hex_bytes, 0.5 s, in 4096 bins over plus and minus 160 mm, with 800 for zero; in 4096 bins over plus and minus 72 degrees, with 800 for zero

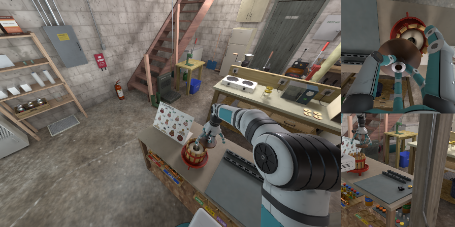R 262 639 474, 0 100 0, -1 0 100, 28, tips 0 -21 146, 89 -29 145, 14 19 146, -12 17 146, -92 -30 144. Base. Camera 954, 0 66 75, 100 0 0

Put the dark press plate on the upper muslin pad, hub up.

A849368B0800800800EA9800800800800800800800800800800800800800800800800800800
